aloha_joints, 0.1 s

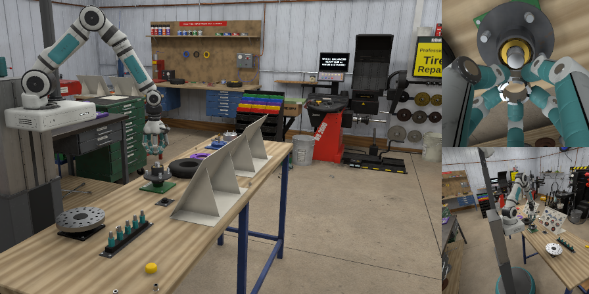R joints -34 36 114 0 30 -161, 454 268 181, 0 0 -100, -97 -25 0, 28, tips 0 -22 146, 23 -8 146, 13 18 147, -12 17 146, -20 -6 146. Torso joints 936. Base. Camera 1400 -1144 670, -38 88 -27, 92 40 1
[-0.595, 0.630, 1.992, 0.004, 0.520, -2.804, 0.18, 0.000, -0.022, 0.146, 0.023, -0.008, 0.146, 0.013, 0.018, 0.147, -0.012, 0.017, 0.146, -0.020, -0.006, 0.146, 0.936, 0.000, 0.000, 0.000]

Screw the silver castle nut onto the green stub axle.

[-0.593, 0.629, 1.993, 0.004, 0.518, -2.805, 0.08, 0.000, -0.010, 0.140, 0.006, 0.001, 0.136, 0.004, -0.001, 0.137, -0.002, 0.004, 0.138, -0.004, -0.003, 0.138, 0.936, 0.000, 0.000, 0.000]
